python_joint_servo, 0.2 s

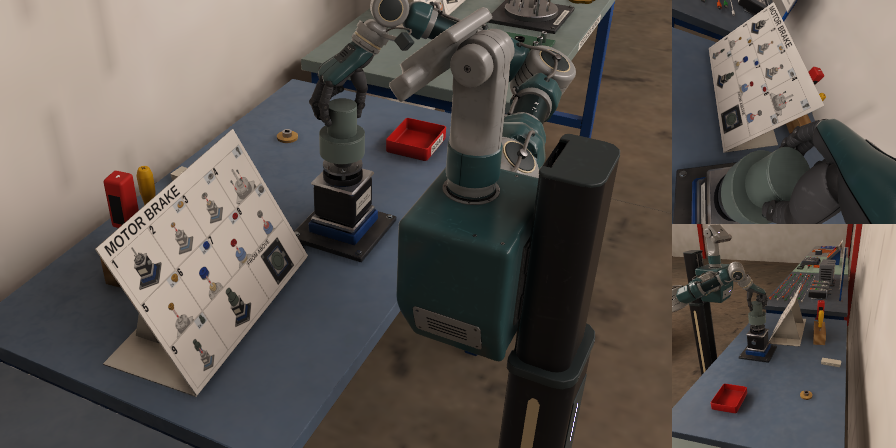R joints 123 86 -99 107 118 -79 -28, 432 -318 1034, 1 1 -100, 61 79 1, 49, tips 14 14 125, 24 79 125, 5 78 125, -10 42 56, -22 42 51. Torso joints 581. Base. Camera -279 973 1803, 40 -71 -57, -88 -48 -2
arm.servo_j([2.153, 1.499, -1.725, 1.867, 2.051, -1.384, -0.482])
arm.gripper.move(0.049)
arm.move_thumb(0.014, 0.014, 0.125)
arm.move_index(0.024, 0.079, 0.125)
arm.move_middle(0.005, 0.078, 0.125)
arm.move_ring(-0.010, 0.042, 0.056)
arm.move_little(-0.022, 0.042, 0.051)
torso.move(0.581)
base.move(0.000, 0.000, 0.000)

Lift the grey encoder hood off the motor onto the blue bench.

arm.servo_j([2.184, 1.457, -1.672, 1.818, 2.077, -1.458, -0.451])
arm.gripper.move(0.034)
arm.move_thumb(0.023, 0.076, 0.093)
arm.move_index(0.021, 0.045, 0.114)
arm.move_middle(0.005, 0.046, 0.112)
arm.move_little(-0.021, 0.041, 0.052)
